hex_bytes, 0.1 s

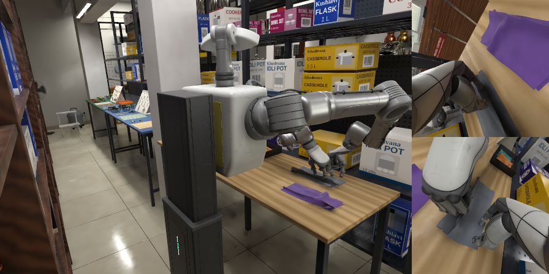R 601 560 1162, 3 97 -22, -48 21 85, 17, tips 15 28 134, 16 75 136, 7 47 80, -11 43 71. L 515 555 1157, 21 91 36, -53 -20 83, 17, tips 15 -27 134, 16 -74 135, 7 -47 80, -11 -43 71. Base. Camera 597, -2 28 96, 100 6 0

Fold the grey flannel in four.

7FE82C81C800800800D6D800800800800800800800800800800800800819807828800800800D67800800800800800800800800800800800800800800800
